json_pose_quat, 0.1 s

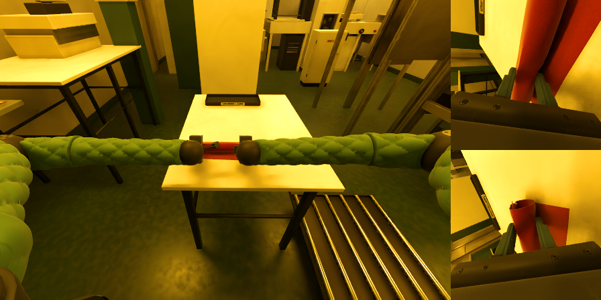R 763 59 35, 82 15 -56, -55 -10 -83, 36. L 727 253 35, 82 15 -55, -54 -10 -83, 36. Base. Camera 145 19 534, 75 15 -64, 19 -98 0
{"right": {"position": [0.763, 0.059, 0.035], "rotation": [0.362, -0.679, 0.564, -0.300], "gripper": 0.036}, "left": {"position": [0.727, 0.253, 0.035], "rotation": [0.363, -0.679, 0.562, -0.301], "gripper": 0.036}, "base": [0.000, 0.000, 0.000]}

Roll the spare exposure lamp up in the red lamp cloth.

{"right": {"position": [0.762, 0.059, 0.035], "rotation": [0.360, -0.680, 0.564, -0.299], "gripper": 0.054}, "left": {"position": [0.727, 0.253, 0.034], "rotation": [0.360, -0.681, 0.564, -0.299], "gripper": 0.054}}
